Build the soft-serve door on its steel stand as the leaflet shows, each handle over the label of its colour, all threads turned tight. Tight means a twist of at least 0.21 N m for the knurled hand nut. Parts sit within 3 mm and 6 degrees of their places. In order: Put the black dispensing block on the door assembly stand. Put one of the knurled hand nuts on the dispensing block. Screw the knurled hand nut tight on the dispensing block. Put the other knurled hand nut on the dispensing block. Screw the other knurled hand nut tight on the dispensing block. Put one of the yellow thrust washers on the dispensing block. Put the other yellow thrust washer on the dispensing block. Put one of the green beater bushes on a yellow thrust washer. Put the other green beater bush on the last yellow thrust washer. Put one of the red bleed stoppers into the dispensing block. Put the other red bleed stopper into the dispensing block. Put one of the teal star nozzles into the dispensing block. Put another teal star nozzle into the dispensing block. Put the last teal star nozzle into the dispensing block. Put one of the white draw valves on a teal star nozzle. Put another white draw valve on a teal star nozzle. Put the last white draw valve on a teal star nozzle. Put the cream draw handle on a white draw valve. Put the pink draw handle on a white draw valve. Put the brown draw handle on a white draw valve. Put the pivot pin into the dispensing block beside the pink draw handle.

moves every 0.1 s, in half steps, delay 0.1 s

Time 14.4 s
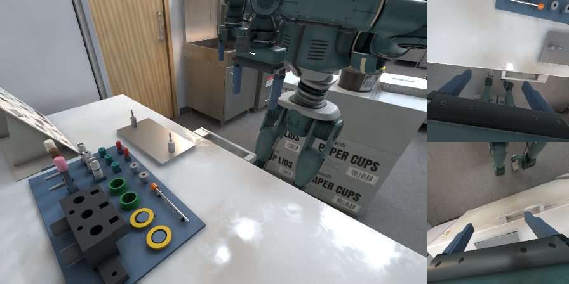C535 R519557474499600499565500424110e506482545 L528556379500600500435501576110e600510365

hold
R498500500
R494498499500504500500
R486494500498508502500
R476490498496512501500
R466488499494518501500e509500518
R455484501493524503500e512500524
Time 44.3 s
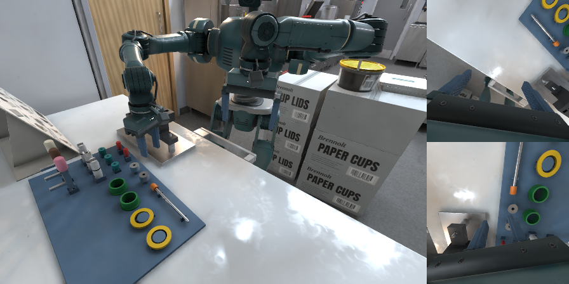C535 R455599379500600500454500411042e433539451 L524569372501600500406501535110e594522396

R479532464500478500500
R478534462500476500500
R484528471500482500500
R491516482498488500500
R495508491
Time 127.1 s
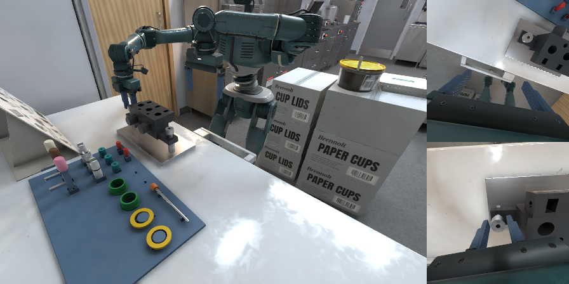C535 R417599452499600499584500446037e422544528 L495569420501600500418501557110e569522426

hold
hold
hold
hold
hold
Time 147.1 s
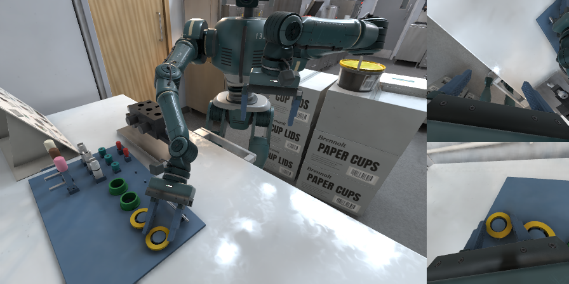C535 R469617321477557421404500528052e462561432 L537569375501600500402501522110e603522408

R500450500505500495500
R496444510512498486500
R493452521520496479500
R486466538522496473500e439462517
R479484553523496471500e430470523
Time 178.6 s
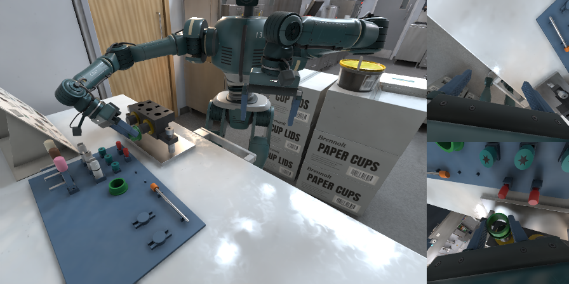C535 R435601404567573512436550558045e410553472 L537569375501600500402501522110e603522408

hold
hold
R500500500500500500500
R500500500
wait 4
R507502507
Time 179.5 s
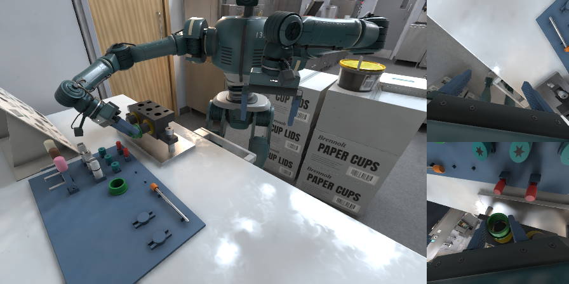C535 R434600406569571514436550559045e410554472 L537569375501600500402501522110e603522408

R514504514
R516502517
R514500516
R517500519
R521500522
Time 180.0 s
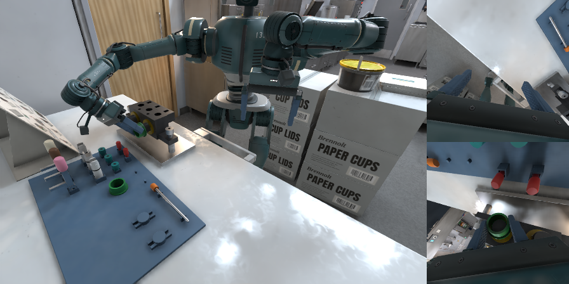C535 R437601410569571514436550559045e408554476 L537569375501600500402501522110e603522408

R517500519
R510500512
R505500505
hold
hold
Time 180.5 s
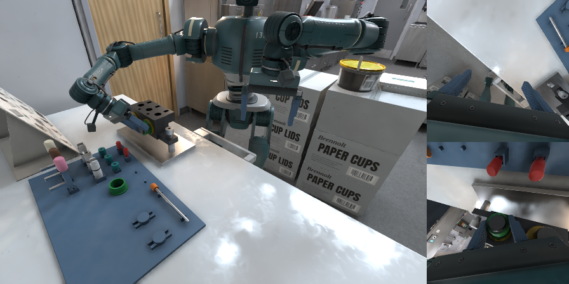C535 R441601413569571514436550559045e406553480 L537569374501600500402501522110e603522408

R504500503500500500510
R504500503500500500508
hold
hold
hold
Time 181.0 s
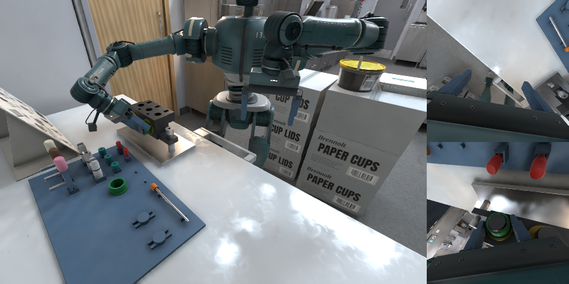C535 R441601414569571514436550559053e406553481 L537569375501600500402501522110e603522408

hold
R483482495
R465464490
R455456487500500502500
R458460483499504508500
R476482474495510517500
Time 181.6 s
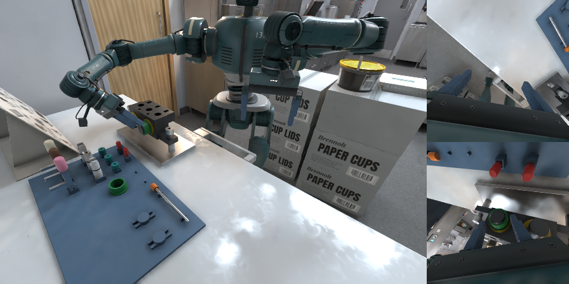C535 R435594412568572514436550559053e407551479 L537569375501600500402501522110e603522408

R493504469492514525500
R503516466491516529500
R505520466491516531500
R505522466493516531500
R505518466491516531500
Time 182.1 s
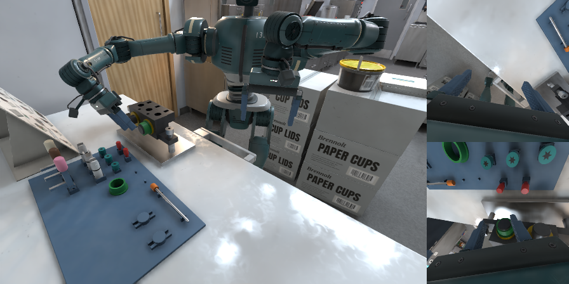C535 R432595404551586501434538564053e407548478 L537569375501600500402501522110e603522408

R507518467491516531500
R505518468491516531500e504488486
R505516468491516529500e504484485
R505516468491518531503e507490481 Le498506500
R505516468491516531500
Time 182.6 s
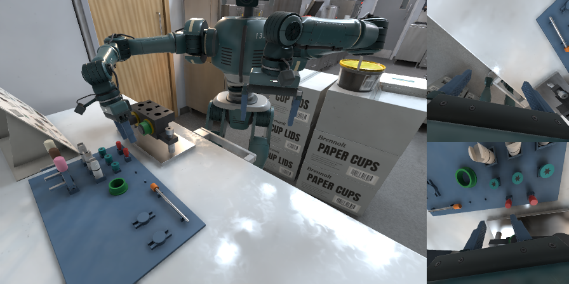C535 R434600394523597488435524572053e408546475 L537569375501600500402501522110e603523408

R503514468491516529500
R503516468491516529500
R505514468491516531500
R505514470491516531500
R505514470491516531500
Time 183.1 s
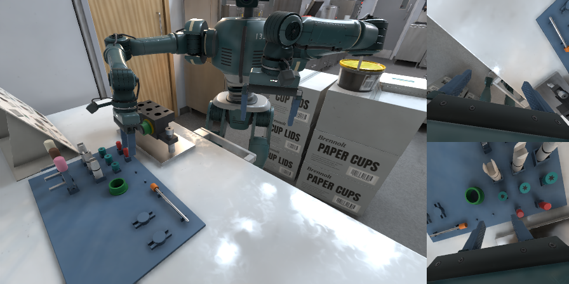C535 R435604386492597479442512581056e412545467 L537569375501600500402501522110e603523408

R505514470491516531500
R503512470491516531500
R505512470491516529500
R505512470491516529500
R505510470491516531500
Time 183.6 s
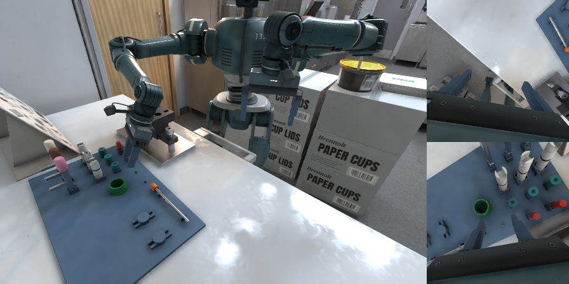C535 R436608377461588475453505588056e421545455 L537569375501600500402501522110e603523408

R505510470491516531500
R507510471491516531500
R506510473493516531500
R506508475491516529500
R506506477492514525500
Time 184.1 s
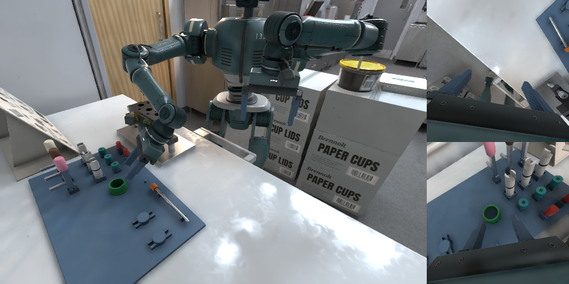C535 R438611369433571477468500595056e436549442 L537569375501600500402501522110e603523408

R505506483495510519500
R504504486496506514500
R501502494497504508500
R500500498
hold
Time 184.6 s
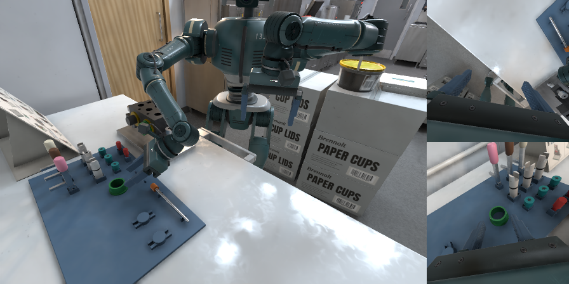C535 R439612365420557481477500597056e447554436 L537569374501600500402501522110e603523408

hold
hold
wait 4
R486510498
R470520495500498500500
R465526492
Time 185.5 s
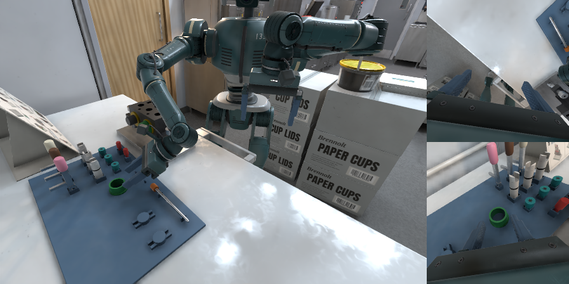C535 R437613364420557481477500597056e447554436 L537569375501600500402501522110e603523408

R467524493
R477520494
R483512495
hold
hold
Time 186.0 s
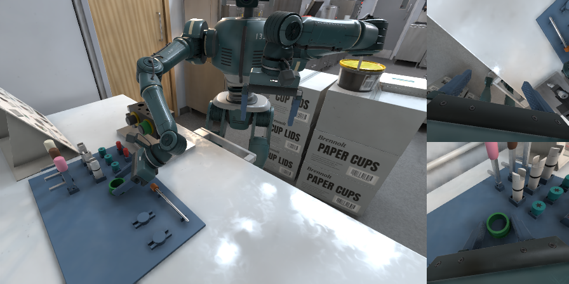C535 R430618362420557480476500597056e446557437 L537569375501600500402501522110e603523408

R500500500500500500460
R500500500500500500460
R500500500500500500460
R500500500500500500460
R500500500500500500490
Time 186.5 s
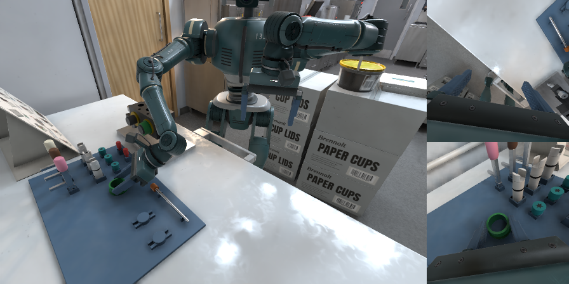C535 R430618362420557480476500597045e446557437 L537569375501600500402501522110e603523408

R500500500500500500490
R500500500500500500490
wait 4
R502480502501498496500
R503462507504496490500
R504466513507494483500
R509482518510490473500e456466521
R511490520511486469500
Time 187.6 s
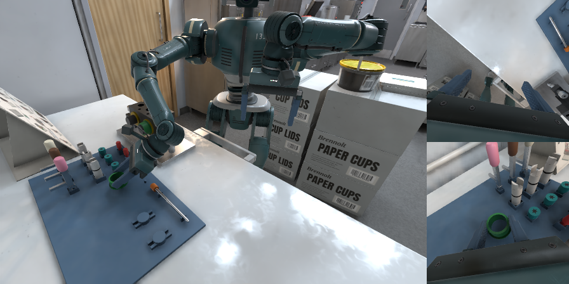C535 R430613364425563479473500596045e440552439 L537569375501600500402501522110e603523408

R511490520511486469500
R511490520511486471500
R511490520511486469500
R511492522513486470500
R511490522513486470500
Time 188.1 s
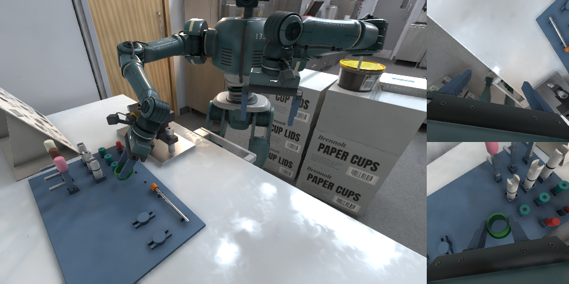C535 R433610370450584478460500591045e428547447 L537569375501600500402501522110e603523408

R513488520511486471500
R513486522511486471500
R513488522511486469500
R513488522511486469500
R513488522511486469500
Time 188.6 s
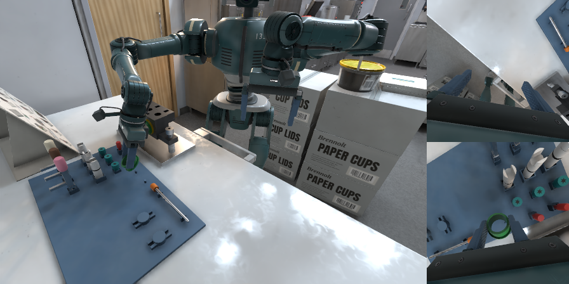C535 R437606376479596483447503585045e421545455 L537569375501600500402501522110e603523408

R513486522511486471500
R512486524513486472500
R510486524513486470500
R512486524511486469500
R512484524511488471500
